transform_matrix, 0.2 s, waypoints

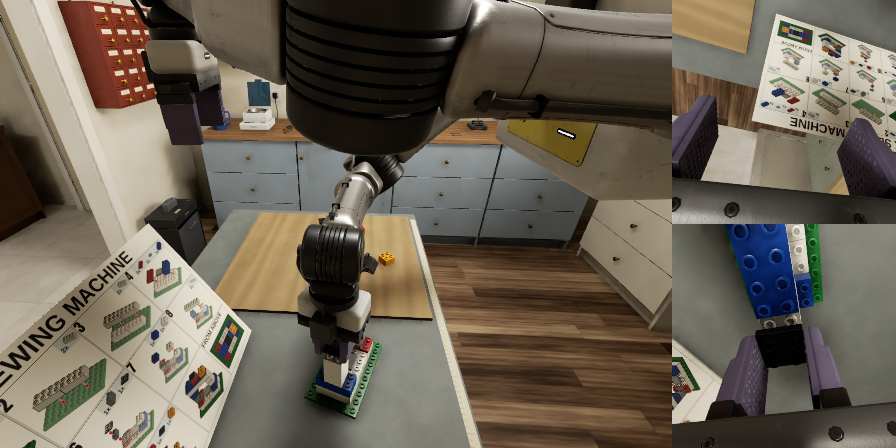R 430 174 134, 0 0 -100, -91 42 0, 31. L 614 49 442, 0 0 -100, 0 100 0, 94. Base. Camera 437 516 549, -3 -86 -50, -100 3 0
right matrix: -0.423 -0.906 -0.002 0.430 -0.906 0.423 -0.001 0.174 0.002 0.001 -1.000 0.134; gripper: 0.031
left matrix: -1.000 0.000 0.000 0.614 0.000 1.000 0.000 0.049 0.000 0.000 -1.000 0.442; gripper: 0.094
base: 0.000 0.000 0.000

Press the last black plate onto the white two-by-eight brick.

right matrix: -0.415 -0.910 -0.003 0.430 -0.910 0.415 -0.002 0.174 0.003 0.001 -1.000 0.134; gripper: 0.000
